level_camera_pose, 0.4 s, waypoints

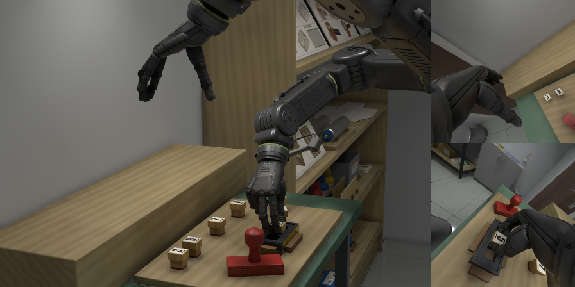R 103 446 1163, 11 99 -7, -43 -1 -90, 25, tips 12 19 105, 20 56 106, 5 57 105, -9 36 47, -18 36 43. L -61 167 999, 0 100 0, 97 0 -25, 81, tips 13 10 103, 18 -89 104, 3 -90 105, -11 -90 102, -24 -88 86. Base. Camera 506, -1 24 97, 100 3 0
R526612541511599493457499410025t500500500i500500500m500500500r500500500l500500500 L485542500500600500597500475081t500500500i500500500m500500500r500500500l500500500 B500500500

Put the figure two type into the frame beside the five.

R528608561504600494423499436051t500489500i500515499m500514500r500498505l500498503
